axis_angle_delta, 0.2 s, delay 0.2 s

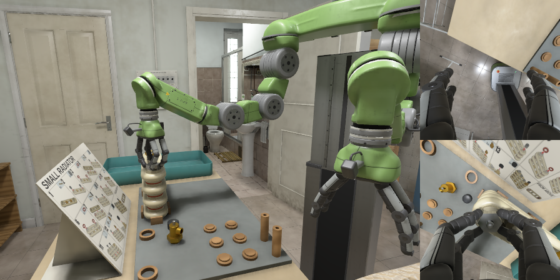R 571 -343 210, 0 0 -100, 18 -98 0, 25, tips 19 -20 146, 18 21 146, -18 21 146, -18 -21 146. L 461 252 210, 0 0 -100, 0 -100 0, 126, tips 18 74 147, 18 -74 147, -18 -74 147, -18 74 147. Base. Camera 925 391 458, -62 -75 -21, -77 64 -2

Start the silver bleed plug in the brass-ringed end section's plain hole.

right position: 0.0 0.0 0.2; rotation: 0.00 0.00 1.00 34.8; gripper: 3.9; thumb: -0.1 -0.8 0.0; index: 0.0 0.7 0.0; middle: 0.0 0.6 0.0; ring: 0.0 -0.8 0.0
left position: 0.0 0.0 0.0
base: 0.0 0.0 0.0
